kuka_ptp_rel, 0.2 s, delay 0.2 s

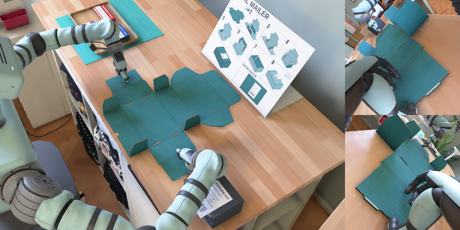R joints 58 62 -41 83 141 -88 -41, 530 -231 2, 0 12 -99, 0 99 12, 32, tips 13 8 91, 13 68 91, 5 37 63. L joints 55 59 -35 82 138 -94 -38, 531 239 2, 0 -12 -99, 0 99 -12, 32, tips 13 -8 91, 13 -68 91, 5 -37 62. Torso joints 220. Base. Camera 145 -790 1108, 32 54 -78, 86 -51 0

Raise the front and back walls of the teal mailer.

R: PTP_REL {A1 6.53, A2 -0.69, A3 -5.92, A4 2.33, A5 -5.41, A6 -4.42, A7 9.42}
R: GRIP(19.8)
R: SET_thumb({thumb_x -0.1, thumb_y 2.1, thumb_z -1.3})
L: PTP_REL {A1 6.37, A2 -0.02, A3 -6.34, A4 3.09, A5 -4.97, A6 -4.27, A7 9.54}
L: GRIP(19.6)
L: SET_thumb({thumb_x 0.7, thumb_y -2.4, thumb_z -1.2})
